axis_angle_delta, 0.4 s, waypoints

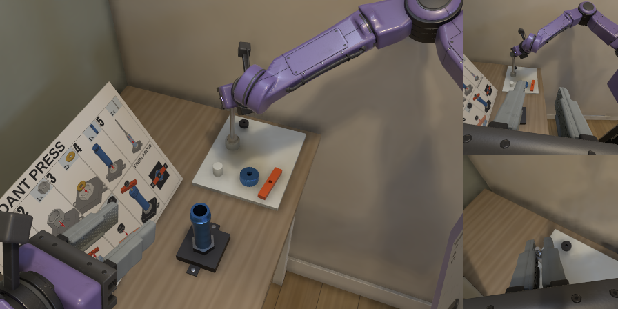R 647 -323 178, 55 -50 -67, -67 -75 0, 11. L 496 197 440, 0 -95 -31, -100 0 0, 42. Base. Camera 256 383 871, 32 -58 -74, -88 -48 -1

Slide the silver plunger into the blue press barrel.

right position: -2.0 3.9 5.2; rotation: -0.09 -0.85 -0.52 0.1; gripper: 0.6
left position: -0.1 0.1 0.0
base: 0.0 0.0 0.0
